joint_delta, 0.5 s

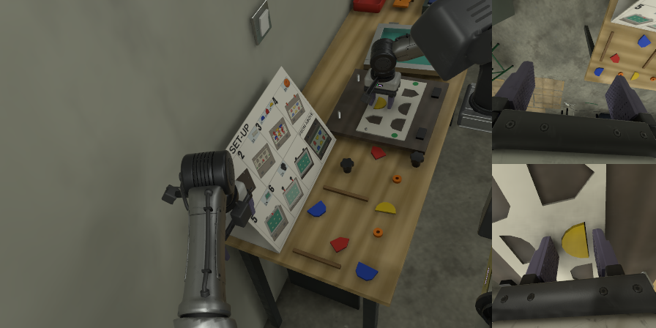R joints 66 78 -86 91 84 -70 -76, 444 -549 48, 0 0 -100, 100 1 0, 47. L joints 101 36 -83 99 101 -102 64, 521 160 341, 0 0 -100, 0 -100 0, 94. Torso joints 319. Base. Camera 169 467 1041, 43 -49 -75, -87 -46 -20

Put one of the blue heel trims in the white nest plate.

R528475532612473426680500 L500500500500500500500500 B500500500
